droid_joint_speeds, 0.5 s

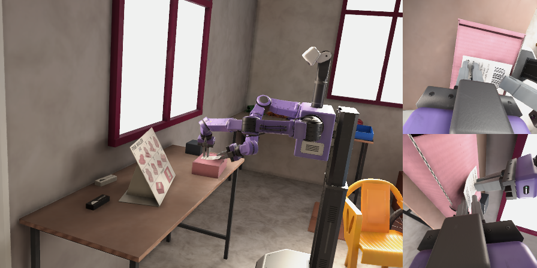R joints 99 -2 50 98 -109 -104 70, 547 -12 96, 86 -25 -45, 46 0 89, 12. L joints 86 2 74 40 -41 -77 -35, 635 -25 90, 1 -34 -94, -100 -1 0, 12. Torso joints 725. Base. Camera 128 2058 731, 25 -94 -23, -96 -27 9

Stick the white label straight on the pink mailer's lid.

[0.05, 0.13, 0.18, 0.07, 0.28, 0.15, -0.39, 0.87, 0.00, 0.00, 0.00, 0.00, 0.00, 0.00, 0.00, 0.87, 0.002, 0.000, 0.000, 0.000]
